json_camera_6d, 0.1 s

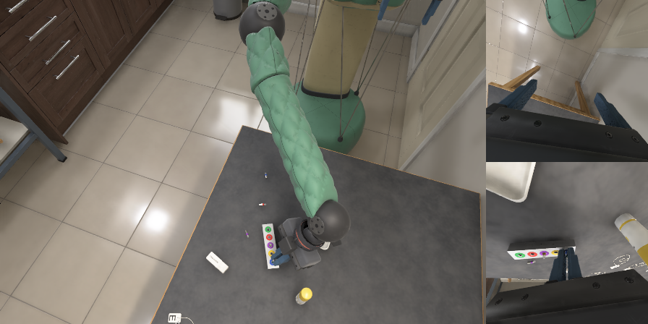R 88 249 798, -45 60 67, 33 80 -50, 5. L 448 -406 870, 1 52 86, 98 15 -10, 110. Camera 1627, -1 -52 -86
{"right": {"position": [0.088, 0.249, 0.798], "rotation": [0.830, 0.002, 0.558, 0.331, 0.803, -0.496], "gripper": 0.005}, "left": {"position": [0.448, -0.406, 0.870], "rotation": [0.187, -0.843, 0.505, 0.982, 0.155, -0.105], "gripper": 0.110}}

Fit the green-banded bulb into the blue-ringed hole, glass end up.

{"right": {"position": [0.089, 0.249, 0.798], "rotation": [0.831, 0.002, 0.556, 0.331, 0.803, -0.496], "gripper": 0.015}, "left": {"position": [0.448, -0.406, 0.870], "rotation": [0.187, -0.842, 0.506, 0.982, 0.155, -0.105], "gripper": 0.110}}
